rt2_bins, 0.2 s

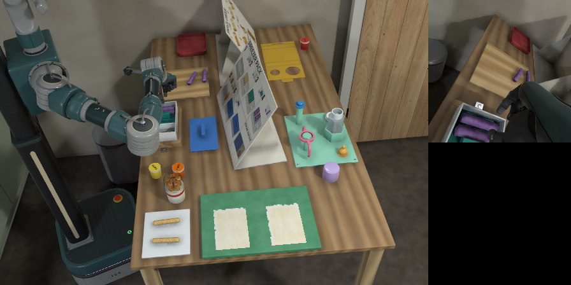R 430 -54 905, -4 -7 -100, 53 85 -8, 16, tips 15 25 124, 15 68 125, 6 43 74, -10 41 66, -22 38 59. Base. Camera 161 -1414 1995, 22 67 -71, 92 -39 -8

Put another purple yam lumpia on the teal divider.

0 137 136 128 127 126 99 213 128 128 128 128 128 128 128 128 128 128 128 128 128 128 128 128 128 128
